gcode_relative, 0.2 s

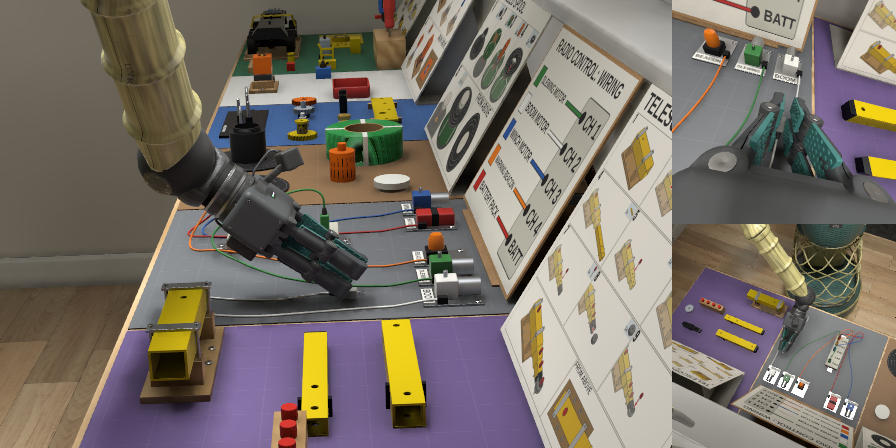R 791 -217 38, 72 -34 -61, -44 -90 -1, 11. Camera 324 -1335 493, 36 88 -31, 92 -39 -4

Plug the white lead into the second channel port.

G91 G1 X1.4 Y5.3 Z24.9 A3.7 B1.6 C-2.5 S0.0
